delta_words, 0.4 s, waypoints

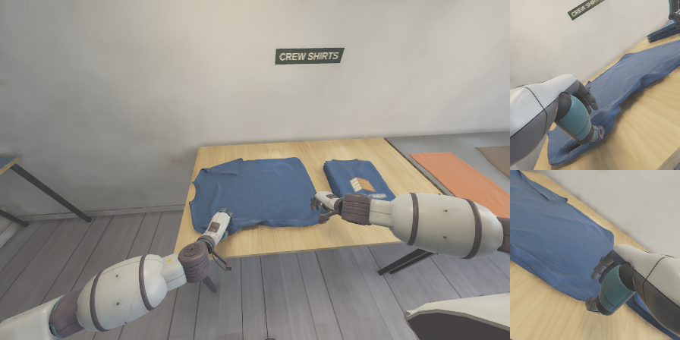R 280 671 396, 0 100 0, -9 0 100, 45, tips 21 25 153, 30 90 155, 6 91 155. L -123 705 357, 7 91 42, -16 42 -89, 40, tips 22 -28 153, 29 -89 155, 6 -88 154. Base. Head -5 45. Camera 745, 0 71 71, 100 0 0

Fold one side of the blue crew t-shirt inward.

R down 1 near 1 tipaway 0 close 1t500500500i500500500m500500500 L right 1 down 6 near 1 tipaway 0 close 1t500500500i500500500m500500500 B500500500
